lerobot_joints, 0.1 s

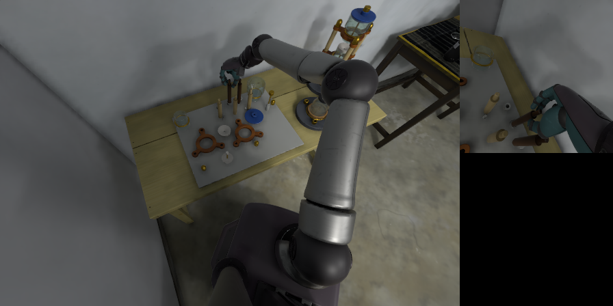R joints -11 62 38 58 -1 41 -57, 608 411 139, 1 4 -100, 17 98 4, 19, tips 15 30 125, 24 65 125, 6 64 125, -10 40 66, -22 39 59. Torso joints 604. Camera 2 178 749, 42 16 -89, 36 -93 0
{"j1.pos": -10.7, "j2.pos": 62.0, "j3.pos": 37.6, "j4.pos": 58.0, "j5.pos": -0.6, "j6.pos": 41.4, "j7.pos": -56.6, "grip.pos": 20, "thumb_x.pos": 15.4, "thumb_y.pos": 29.9, "thumb_z.pos": 124.8, "index_x.pos": 23.6, "index_y.pos": 64.5, "index_z.pos": 125.3, "middle_x.pos": 6.3, "middle_y.pos": 64.0, "middle_z.pos": 125.2, "ring_x.pos": -9.9, "ring_y.pos": 40.3, "ring_z.pos": 65.6, "little_x.pos": -21.6, "little_y.pos": 39.5, "little_z.pos": 59.2, "t1.pos": 603.9}

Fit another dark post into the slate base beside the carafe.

{"j1.pos": -10.6, "j2.pos": 62.5, "j3.pos": 37.6, "j4.pos": 58.4, "j5.pos": -0.7, "j6.pos": 40.6, "j7.pos": -56.9, "grip.pos": 12, "thumb_x.pos": 15.4, "thumb_y.pos": 34.9, "thumb_z.pos": 124.8, "index_x.pos": 23.6, "index_y.pos": 59.5, "index_z.pos": 125.3, "middle_x.pos": 6.3, "middle_y.pos": 59.0, "middle_z.pos": 125.2, "ring_x.pos": -9.9, "ring_y.pos": 40.1, "ring_z.pos": 65.3, "little_x.pos": -21.3, "little_y.pos": 39.4, "little_z.pos": 58.6, "t1.pos": 604.0}
